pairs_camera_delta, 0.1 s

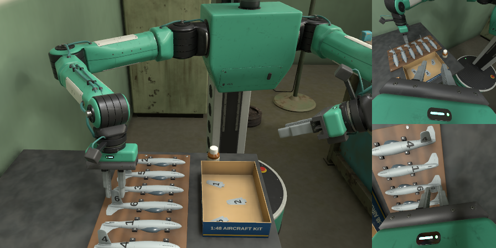R -172 164 767, -1 93 36, -100 -2 0, 20. L 228 13 707, -76 22 61, 58 -21 79, 39. Camera 589, 0 -86 -51

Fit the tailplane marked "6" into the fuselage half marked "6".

R: position x=+0 y=+1 z=+1 grip=+19 | L: position x=+0 y=+0 z=+0
